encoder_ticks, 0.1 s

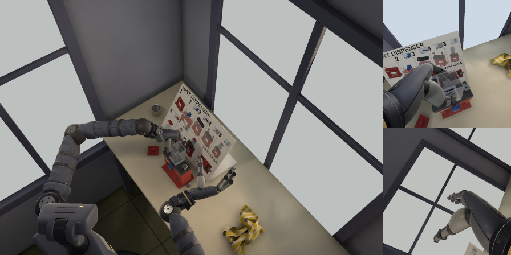R joints 139 51 -106 126 -152 85 7, 543 -203 554, 89 39 23, 40 -92 0, 96, tips 15 -12 123, 21 106 124, 4 106 125, -13 107 122, -28 104 102. L joints 94 38 -79 90 85 -61 52, 616 71 229, -11 -42 -90, -98 19 3, 50, tips 15 -14 124, 24 -79 126, 6 -79 125, -10 -43 56, -22 -42 51. Torso joints 667. Base. Camera 68 -523 1686, 40 36 -84, 67 -74 0
3634,2631,846,3486,316,3017,2127,96,15,-12,123,21,106,124,4,106,125,-13,107,122,-28,104,102,3113,2484,1150,3076,3016,1349,2636,50,15,-14,124,24,-79,126,6,-79,125,-10,-43,56,-22,-42,51,667,0,0,2048

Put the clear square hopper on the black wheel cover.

3633,2632,845,3485,316,3016,2127,96,15,-12,123,21,106,124,4,106,125,-13,107,122,-28,104,102,3106,2499,1149,3097,2999,1366,2643,35,17,-51,114,23,-60,122,5,-62,120,-10,-43,56,-22,-42,51,667,0,0,2048
